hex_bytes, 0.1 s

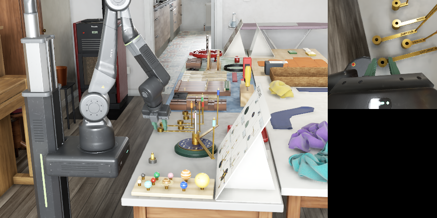R -30 634 1890, 15 87 48, 95 0 -30, 34. Camera 1435, -1 28 96, 100 2 0

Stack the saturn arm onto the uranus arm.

800800800800800800DC7
